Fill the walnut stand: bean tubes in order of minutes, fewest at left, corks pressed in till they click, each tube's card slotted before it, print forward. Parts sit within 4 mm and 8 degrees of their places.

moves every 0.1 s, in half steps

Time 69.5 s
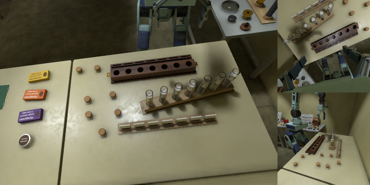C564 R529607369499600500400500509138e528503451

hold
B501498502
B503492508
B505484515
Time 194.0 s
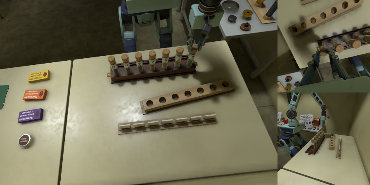C564 R552639372500600500400500490030e520509428

R500526500
R500526500
R499520502
R499508504
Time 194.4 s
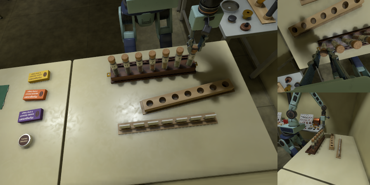C564 R552640372500600499400500490030e520510427

R499494504
R499482502
R500474500
R500482500
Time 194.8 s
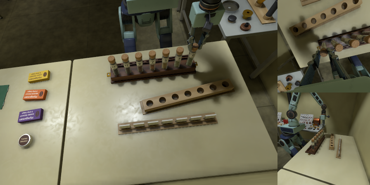C564 R552636372500600500400500490030e519509430

hold
hold
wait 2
R500508500
R500516500
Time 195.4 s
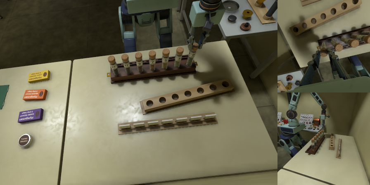C564 R552637372500600500400500490030e519508429

R500518500
R500514500500500500514
hold
R500502500
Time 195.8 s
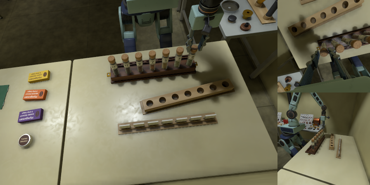C564 R552640372500600500400500490044e520509428

hold
hold
hold
R500486500
R500470500500498500478
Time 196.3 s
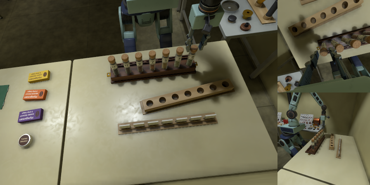C564 R552638372500600500401500490044e520509428

R498454493500490500500
R495452482500482500500
R491474462500472500500
R486502445502466501500
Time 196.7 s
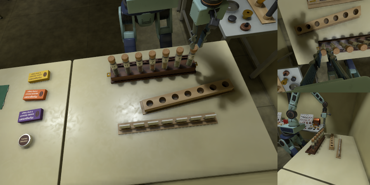C564 R551630366500600500404500474022e517508430

R484520436502462501500
R484524438500462500500
R483524440498464499500
R483524440498464499500
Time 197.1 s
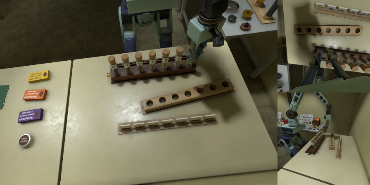C564 R547636353500600501415500448022e518513419

R485524439498462499500
R485524439498462499500
R484522438498462499500
R484522438498462499500
